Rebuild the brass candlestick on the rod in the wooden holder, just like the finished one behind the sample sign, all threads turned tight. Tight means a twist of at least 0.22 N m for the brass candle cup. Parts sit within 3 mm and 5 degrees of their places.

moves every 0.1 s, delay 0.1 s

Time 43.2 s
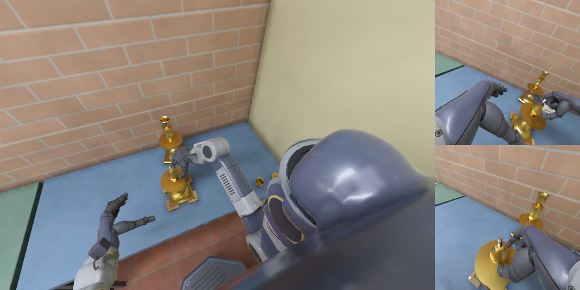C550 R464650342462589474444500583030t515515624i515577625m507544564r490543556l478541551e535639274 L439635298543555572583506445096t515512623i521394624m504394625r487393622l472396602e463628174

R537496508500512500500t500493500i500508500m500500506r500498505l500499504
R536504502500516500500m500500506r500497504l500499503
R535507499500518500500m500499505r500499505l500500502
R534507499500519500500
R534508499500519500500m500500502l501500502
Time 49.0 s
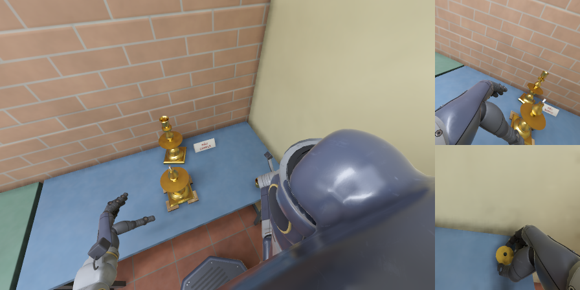C550 R573689355494589545599500513024t515520624i515573625m506544570r490540562l479540556e536635251 L439634298543555572583506445096t515512623i521394624m504394625r487393622l472396602e462628174

R481468514500487500500t501508499i501492499m500500497l500500498
R475470518500483500500t501510498i501490498m500500497r500501497l500500498
R473473520500481500500t501512498i501489498m500500497l500501498
R473474520500481500500t501513498i502487498
R474474519500482500500t501515497i502486497m500501498r499501498l500501499
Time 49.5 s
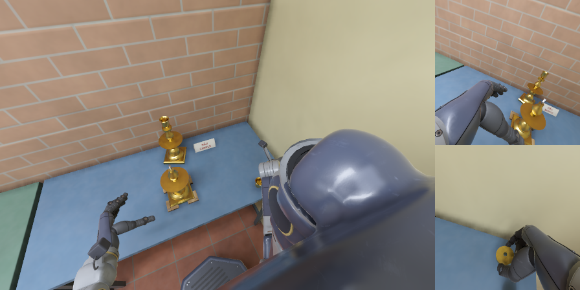C550 R562674363483589542593500537024t515520624i515573625m506544565r490541558l479540553e537636253 L439634298543555572583506445096t515512623i521394624m504394625r487393622l472396602e462628174

R473474518500482500500t501516497i502484497l500501499
R472476515500481500500
R472477510501481500500r500502499l500501499
R471478506501481500500
R469479502500481500500
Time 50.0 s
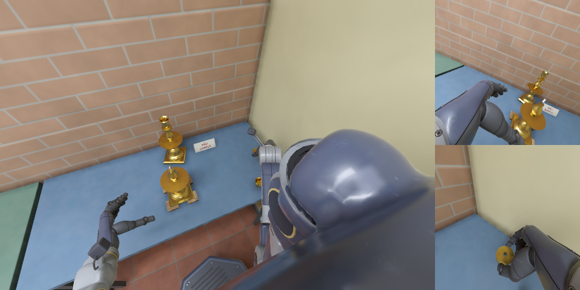C550 R544659372469589533572500570024t515520624i515573625m506545563r490543556l478542551e535638262 L439634298543555572583506445096t515512623i521394624m504394625r487393622l472396602e462628174

R469481499500482500500
R468482495500482501500
R467483490500481501500
R466484486500481500500
R466485483500482500500
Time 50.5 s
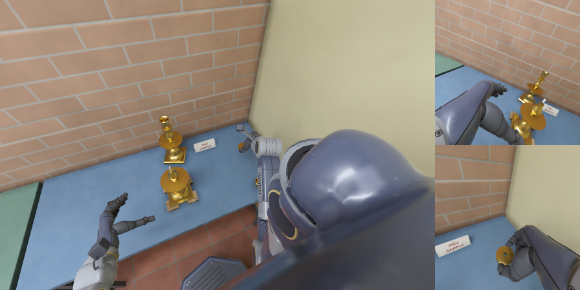C550 R526650370459589519542500591024t515520624i515573626m506545563r490543556l478542551e535638265 L439634298543555572583506445096t515512623i521394624m504394625r487393622l472396602e462628174

R465486482500482500500
R465486481500481500500
R465486481500481501500
R464486481500481501500
R464485482500481500500
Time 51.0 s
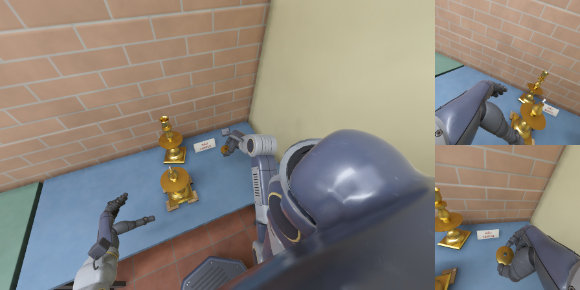C550 R508643361455589506512500599024t515520624i515573626m506545563r490543556l478542551e536638265 L439634298543555572583506445096t515512623i521394624m504394625r487393622l472396602e462628174

R465485482499482500500
R464486481499482500500
R464486481500481501500
R464486481500481501500
R464486481500482500500
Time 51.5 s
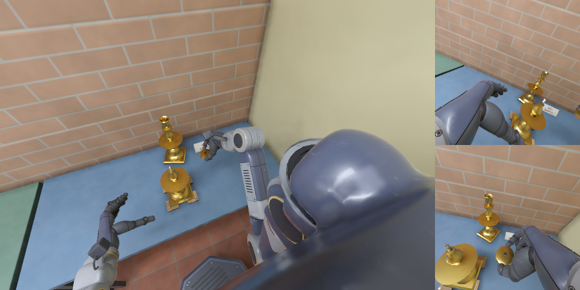C550 R488635350456589489476500597024t515520624i515573626m506545563r490543556l478542551e534639272 L439634298543555572583506445096t515512623i521394624m504394625r487393622l472396602e463628174

R464486482500482500500
R464487482500482500500
R462492483500484500500
R462498485500488501500
R470503490500494501500
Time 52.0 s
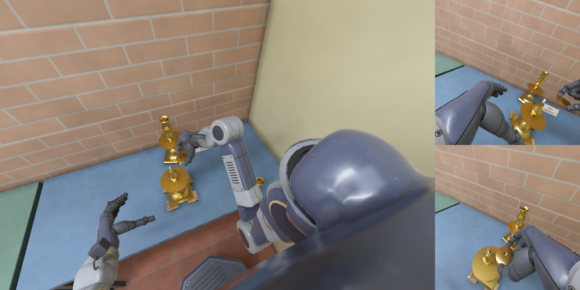C550 R467629340463590475445500584024t515520624i515573626m506545563r490543556l478542551e528638283 L439634298543555572584506445096t515512623i521394624m504394625r487393622l472396602e463628174

R480506494
R490504497
R498501499500500500500
hold
hold
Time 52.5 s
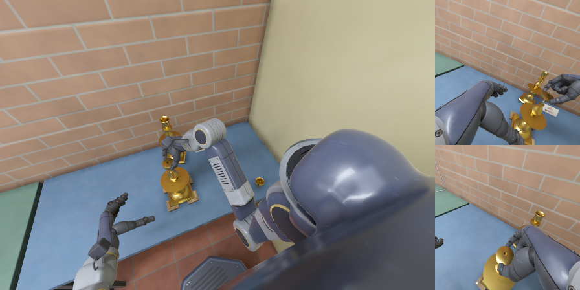C550 R457631337464589473440500580024t515520624i515573626m506545563r490543556l478542551e527638284 L439634298543555572583506445096t515512623i521394624m504394625r487393622l472396602e463628174

R501502499
R501505499
R501506499
R501506499
R501509499
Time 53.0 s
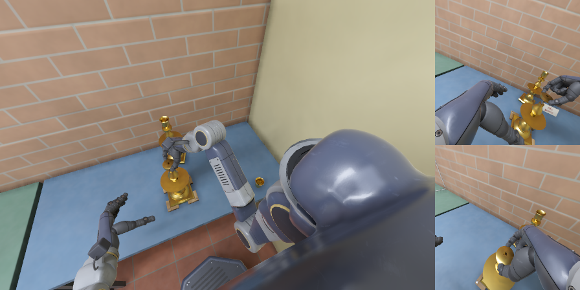C550 R457633337464589473440500580024t515520624i515573626m506545563r490543556l478542551e527638283 L439634298543555572583506445096t515512623i521394624m504394625r487393622l472396602e463628174

R501513499
R501512499
R501509499
R501505500
hold
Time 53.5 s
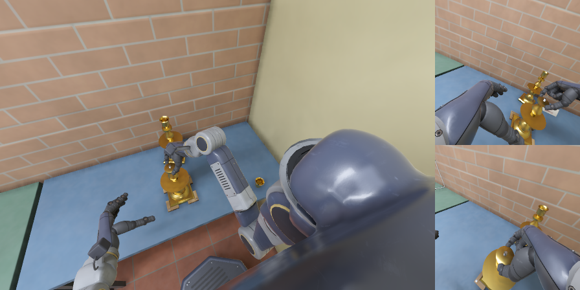C550 R457639337464589473440500580024t515520624i515573626m506545563r490543556l478542551e530638279 L439634298543555572583506445096t515512623i521394624m504394625r487393622l472396602e463628174

hold
Rt501512498i501488498
R501499499t500504499i500496499
R501499499500501500500t500499500i500501500
R501498500t500498500i500502500
R505495502t500497500i500503500
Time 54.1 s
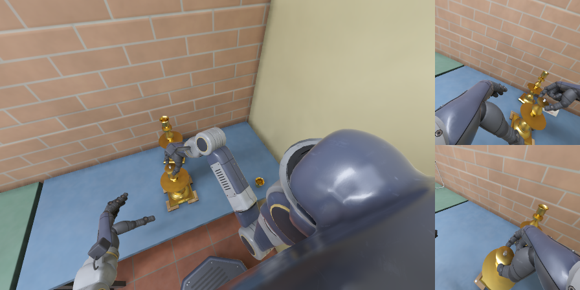C550 R457640337464589473441500581026t515519624i515574625m506545563r490543556l478542551e530638279 L439634298543555572583506445096t515512623i521394624m504394625r487393622l472396602e463628174

R511492506t500496500i500504500
R516490511t500489500i500511500m500499505r500498503l500498503
R518488513t500491500m500498507r500496505l500499503
R516489510m500498508r500499505l501498506
R511492506m500500506r500499503l501499503
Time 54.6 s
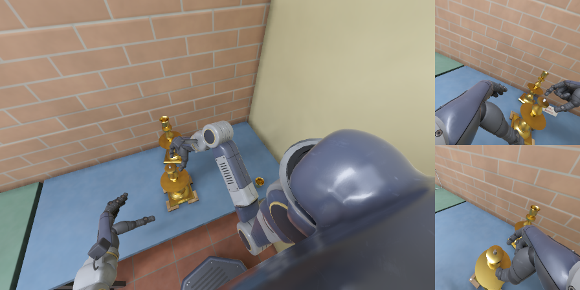C550 R464635343463589473441500581041t515508624i515585626m506543568r490540559l478541553e528638283 L439634298543555572583506445096t515512623i521394624m504394625r487393622l472396602e463628174

R506496503m500501504r500500502
Rr500500502l500500502
Rr500500502
Rm500500501r500500502
Rr500500502l500500501
Rt500498500i501503500m500500504r500500501
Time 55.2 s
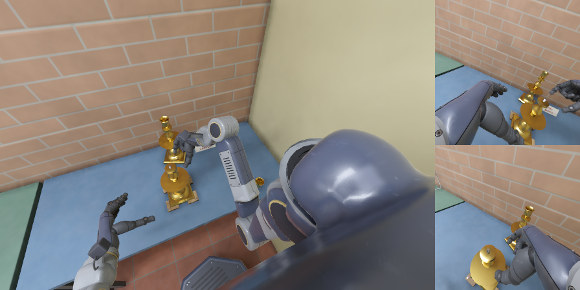C550 R466633344464589473441500581043t515507624i515586626m506544574r490540564l478540558e528638284 L439634298543555572583506445096t515512623i521394624m504394625r487393622l472396602e463628174

Rt500492501i504509501m499502521r500500501l501500501
Rt500486500i506515500m498522542
Rt500484499i506515499m500555545r500500501
Rt500489498i505510498m501553529r500500501l500499501
Rm502540509
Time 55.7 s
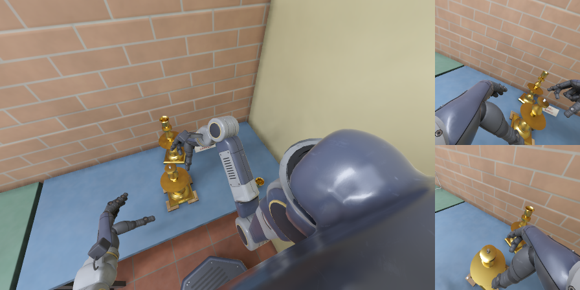C550 R466633344464589473441500581084t515492624i521603625m505578623r490541565l479540559e528638284 L439634298543555572583506445096t515512623i521394624m504394625r487393622l472396602e463628174

Rm501518499
Rm500508499
hold
R502500499500501500500t500508501i501496501m500495500
R509503499500502499500t500516501i500488501m500488500
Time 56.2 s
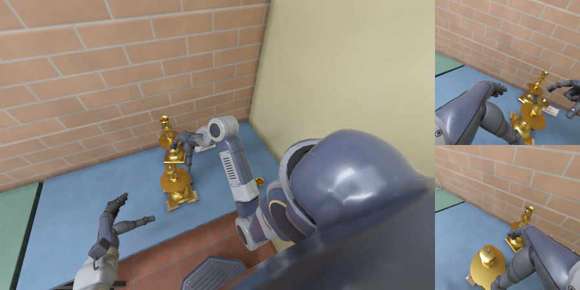C550 R466633344464589473441500581096t515488623i523606624m506606625r490540566l479539560e528638284 L439634298543555572583506445096t515512623i521394624m504394625r487393622l472396602e463628174

R518506500501503498500t500515501i500486501m500488500
R529510500502504496500t500512500i500488500m500488500
R538514499503505494500i500489500m500488500
R543516499503506493500i501500500m500499500
R545517499503506493500t500509500i500498500m500498500r500500499l500501499
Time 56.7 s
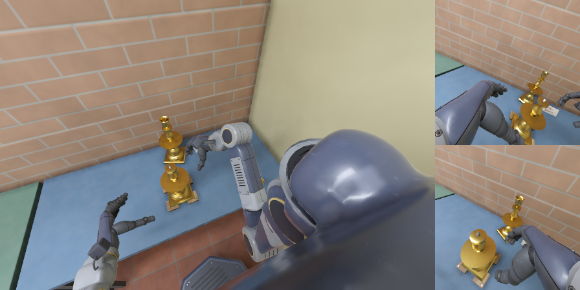C550 R481639344468592479448501585064t515507624i523587626m506587625r490540566l479539560e532639277 L439634298543555572583506445096t515512623i521394624m504394625r487393622l472396602e463628174

R546517499503506493500t500503500i500497500m500496500r500500501l500501500
R546518499503506493500t500503500i500497500m500496500r500499500
R545518500503506493500t500508500i500494500m500493500r500500498l501500498
R545517500504506492500t500501500i500499500m500499500r499500500l501500500
R545517499504507492500t500497500i500498500m500499500r500500501
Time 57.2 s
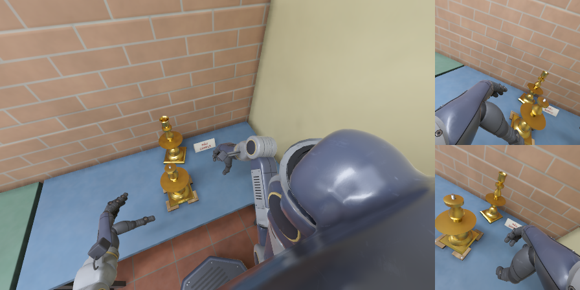C550 R506649345479597488458502591052t515515624i524583626m506583625r490540565l479539559e537638263 L439634298543555572583506445096t515512623i521394624m504394625r487393622l472396602e462628174

R545517499503507493500
R546518499503506493500
R546518500503506493500t500499500
R545518500503507493500
R544518500503506493500
